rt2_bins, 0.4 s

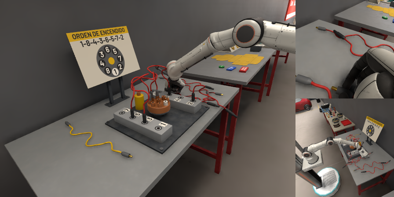R 906 -197 820, 42 5 -91, 10 -100 -1, 0, tips 25 50 154, 26 79 157, 9 61 95, -14 58 85, -30 57 77. Base. Camera 247 737 1328, 61 -67 -43, -76 -64 -7

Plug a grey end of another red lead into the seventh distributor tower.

0 128 127 132 128 128 128 255 128 128 128 128 128 128 128 129 125 127 129 125 128 129 126 128 128 128
